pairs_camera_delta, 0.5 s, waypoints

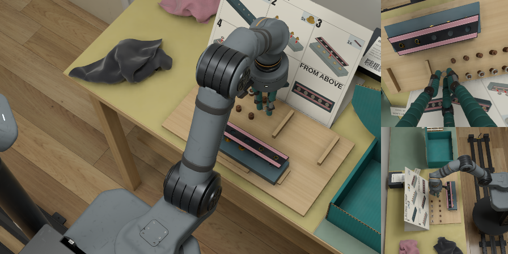R 200 -55 1676, 9 50 86, -99 -7 14, 19. Camera 2362, -8 -50 -86

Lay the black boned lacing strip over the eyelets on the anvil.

position x=+1 y=-35 z=+48 rotation rx=+0.7 ry=+0.2 rz=-0.2 grip=-9
